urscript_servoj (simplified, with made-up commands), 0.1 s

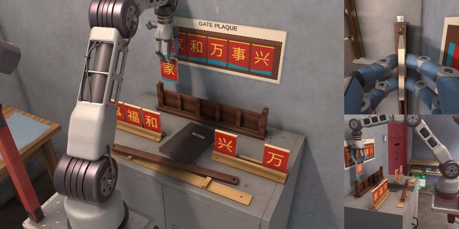R joints -12 34 69 0 78 12, 901 128 254, 0 0 -100, 100 -1 0, 3, tips 18 -9 146, 18 10 145, -18 9 146, -18 -10 145. Torso joints 435. Base. Camera -154 -545 837, 70 44 -56, 50 -86 -6
servoj([-0.2022, 0.5858, 1.1993, -0.0033, 1.3576, 0.2088])
rq_move(250)
set_thumb([0.018, -0.009, 0.146])
set_index([0.018, 0.010, 0.145])
set_middle([-0.018, 0.009, 0.146])
set_ring([-0.018, -0.010, 0.145])
set_torso([0.435])
set_base([0.000, 0.000, 0.0000])

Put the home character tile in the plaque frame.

servoj([-0.2013, 0.5846, 1.2124, -0.0029, 1.3455, 0.2035])
rq_move(255)
set_thumb([0.018, 0.003, 0.140])
set_index([0.018, -0.007, 0.137])
set_middle([-0.018, -0.009, 0.137])
set_ring([-0.018, 0.007, 0.137])
